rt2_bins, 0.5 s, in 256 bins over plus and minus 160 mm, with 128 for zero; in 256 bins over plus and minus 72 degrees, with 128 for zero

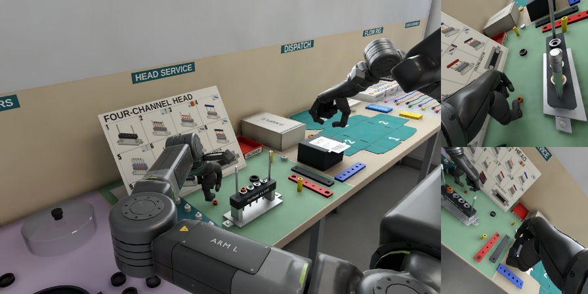R 444 -271 1050, 0 0 -100, 98 17 0, 12, tips 17 28 107, 18 66 108, 6 43 74, -10 41 66, -22 39 59. L 600 23 879, -8 -4 -100, -53 85 1, 11, tips 17 -28 106, 18 -66 108, 6 -43 74, -10 -40 66, -21 -39 59. Base. Camera -2 487 1390, 70 -57 -43, -65 -76 -4

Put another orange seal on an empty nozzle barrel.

0 127 128 128 128 128 128 224 128 128 128 128 128 128 128 128 128 128 128 128 128 128 128 128 128 124 128 128 128 226 128 128 128 128 128 128 128 128 128 128 128 128 128 128 128 128 128 128
